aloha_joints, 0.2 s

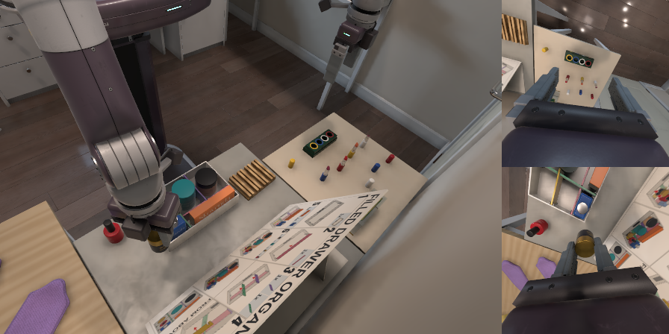R joints 6 55 18 73 1 33 46, 537 -237 138, 1 1 -100, 80 60 2, 34. L joints 19 39 13 88 0 40 -12, 485 340 248, 0 1 -100, -13 99 0, 94. Torso joints 820. Base. Camera 776 -300 645, -39 48 -79, 67 74 12
[0.340, 0.680, 0.228, 1.533, -0.006, 0.694, -0.206, 1.00, 0.106, 0.964, 0.309, 1.269, 0.015, 0.582, 0.807, 0.36, 0.820, 0.000, 0.000, 0.000]

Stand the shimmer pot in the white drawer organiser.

[0.340, 0.680, 0.228, 1.534, -0.006, 0.693, -0.206, 1.00, 0.069, 0.802, 0.412, 1.478, 0.012, 0.446, 0.953, 0.00, 0.820, 0.000, 0.000, 0.000]
